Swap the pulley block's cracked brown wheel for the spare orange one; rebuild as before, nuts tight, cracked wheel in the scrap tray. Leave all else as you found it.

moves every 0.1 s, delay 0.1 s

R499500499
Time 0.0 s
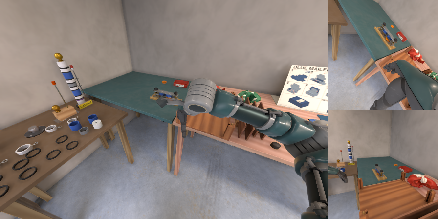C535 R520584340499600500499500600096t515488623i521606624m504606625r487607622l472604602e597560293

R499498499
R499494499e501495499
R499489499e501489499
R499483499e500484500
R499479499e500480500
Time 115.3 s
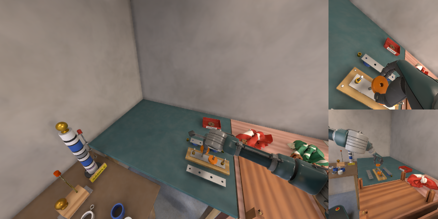C535 R561641351500600500540500592044t516516624i524575625m506575625r490542556l478542551e612582271

R498505499
R499505499
R500504499t500518497r499501499
R499504499
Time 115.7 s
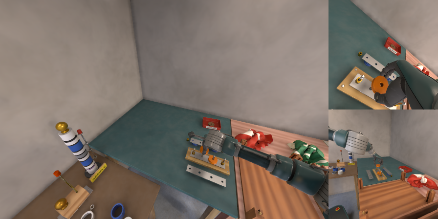C535 R561643351500600500540500592044t516516624i524575625m506575625r490542556l478542551e611583271

R499504499
R499504499
R500504499
R499505499
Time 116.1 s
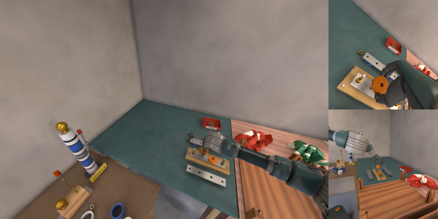C535 R561645351500600500540500592044t515516624i524575625m506575625r489543556l478542551e611584271

R499505499
R499504499
R499504499
R499503499
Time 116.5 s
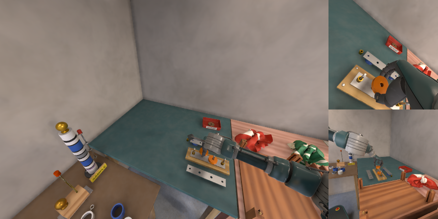C535 R561648351500600500540500592044t515516624i524574625m506575625r489543556l478542551e611585271

hold
hold
hold
R499508499
R499516499
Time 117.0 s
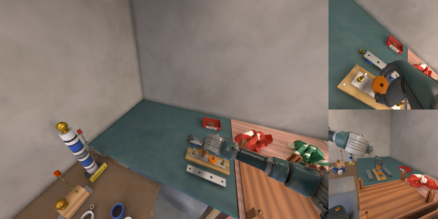C534 R561649351500600500540500592044t515516624i524574625m506575625r489543556l478542551e611585272

R499520499
R499519499
R499516499t502518497
R499513499
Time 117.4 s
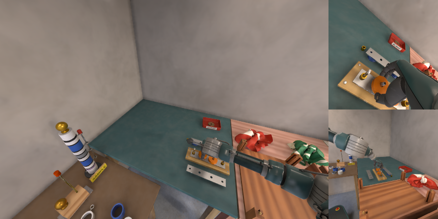C535 R561656351500600500540500592043t515516624i524574625m506575625r489543556l478542551e610588272

hold
R499502499
hold
hold
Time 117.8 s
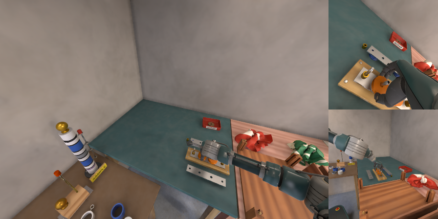C534 R561659352500600501540500592043t515516624i524574625m506575625r489543556l478542551e609590272

R499501499t501514498i500494499m499493498
Rt500505500i500498500m500498500
Rt500499500i500501500m500501500
Rt500499500i500502500
Rt500499500i500502500m500502500
R499498499t500498500i500503500m500503500
R499490499t500495500i500507500m500506500r500499501l500499501
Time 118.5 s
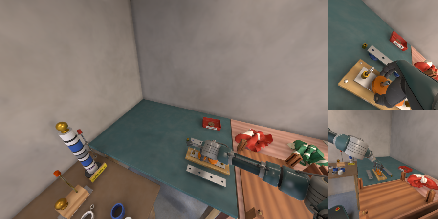C535 R561660352500600500540500592048t515513625i524576625m506577625r489543556l478542551e609590272

R499481499t500493500i500509500m500508500r500499502
R499475499t500496500r500500505l501498505e505487500
R500471500r500499504l501499503
R502470503r500499507l501499506
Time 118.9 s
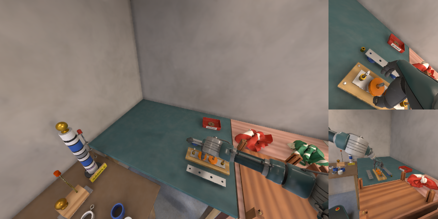C535 R561652352500600500540500592062t515508625i524585625m506585625r490542559l478540554e610587272

R504472509t500503500i500497500m500497500r500498506l501499505
R512481524t500505500i499498500m500498500
R520492538t500502500r500500502
R523499546500501500500t500504500i500498500m500498500
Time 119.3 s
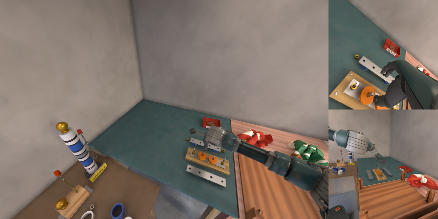C534 R565642359500600500540500592057t515511625i524583625m506583625r490540566l479539559e611583273

R522504544t500510499i500494500m500494499r500501498l500501498
R515517531t500502500i500499500m500499500r501500500l500501500e487505515
R509530517t500497500r500500501l500500501
R503532506
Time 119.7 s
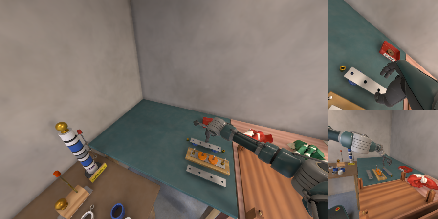C535 R573647374499600500541501591049t515516624i524580626m506580625r490540565l479540559e605585279

R500527500
R499514499t500499500m500501500
R499505498
hold
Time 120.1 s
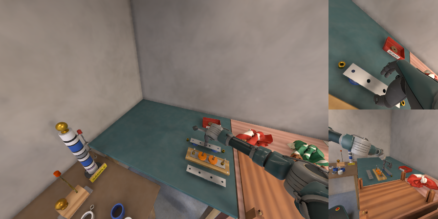C535 R574656375500600500541500591055t515511624i523582625m506582625r490540566l479539560e603589281

hold
R499508499
R499516499
R499518499
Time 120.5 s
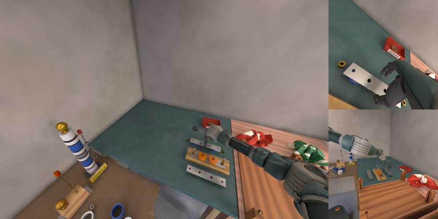C535 R574659375500600500541500591056t515511624i523582625m506582625r490540566l479539560e603589281

R499514499
R499508499
hold
hold
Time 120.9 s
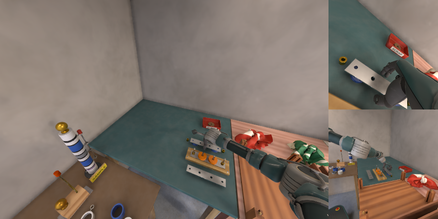C535 R574664375500600500541500591056t515511624i523582625m506582625r490540566l479539560e601592281

hold
Rt500505500i500495500m500495500
R499498499
Rt500505500i500495500m500495500
R499499499t500504500i500495500m500495500
Rt500504500i500495500m500495500
